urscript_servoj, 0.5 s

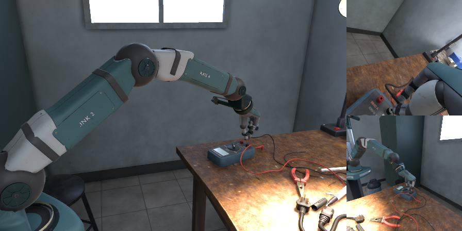R joints 23 49 64 27 0, 752 -275 78, 4 -2 -100, 92 -39 5, 0, tips 15 36 124, 16 55 126, 7 45 63. Torso joints 471. Camera -156 -484 485, 81 47 -35, 50 -86 0
servoj([0.3988, 0.8606, 1.1192, 0.4703, 0.0017])
rq_move(255)
set_thumb([0.015, 0.036, 0.124])
set_index([0.016, 0.055, 0.126])
set_middle([0.007, 0.045, 0.063])
set_torso([0.471])

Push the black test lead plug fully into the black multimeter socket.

servoj([0.3992, 0.8729, 1.1357, 0.4418, 0.0015])
set_thumb([0.018, 0.055, 0.117])
set_index([0.020, 0.036, 0.118])
set_middle([0.006, 0.045, 0.062])
